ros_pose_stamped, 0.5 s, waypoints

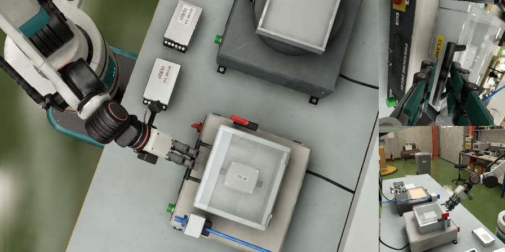R 498 -179 191, 75 -3 -67, 67 0 75, 22. Camera 516 -219 1216, -5 11 -99, 94 33 -1
pose: {position: {x: 0.4978, y: -0.1793, z: 0.1905}, orientation: {x: 0.650, y: 0.640, z: 0.278, w: 0.300}}
gripper: {position: 0.0221}

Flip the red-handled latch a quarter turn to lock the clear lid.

pose: {position: {x: 0.4890, y: -0.1794, z: 0.1984}, orientation: {x: 0.648, y: 0.647, z: 0.270, w: 0.299}}
gripper: {position: 0.0274}
